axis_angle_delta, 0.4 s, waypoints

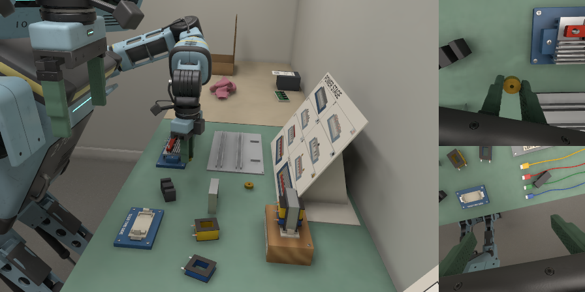R 339 -382 343, 0 0 -100, 0 -100 0, 110. L 424 34 64, 1 0 -100, 24 97 0, 24. Base. Camera 557 -830 523, -5 90 -44, 100 7 5

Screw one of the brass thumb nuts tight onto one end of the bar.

right position: 0.0 0.0 0.0; rotation: -0.96 0.18 0.21 0.1
left position: -3.2 3.5 3.2; rotation: 0.00 0.00 1.00 35.1; gripper: 2.1
base: 0.0 -0.1 0.0
